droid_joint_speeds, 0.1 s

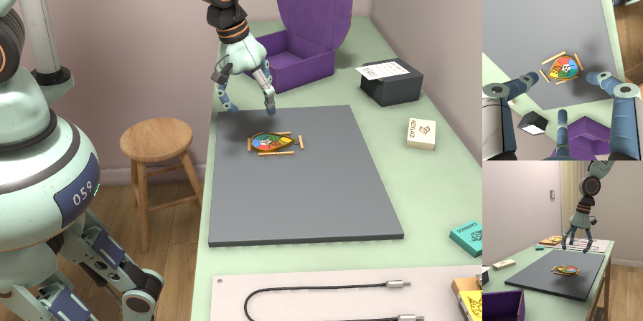R joints -30 19 125 -14 15 -93, 383 222 135, 22 12 -97, -70 71 -8, 85, tips 0 -50 146, 44 25 146, -44 25 147. Torso joints 291. Base. Camera 559 -568 570, -22 78 -59, 97 23 -6

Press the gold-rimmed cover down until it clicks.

[-0.02, -0.26, 0.33, -0.59, -0.31, 0.61, 0.40, 0.000, 0.000, 0.000, 0.000, 0.000, 0.000, 0.000, 0.000, 0.000, 0.000, 0.000, 0.000, 0.00]
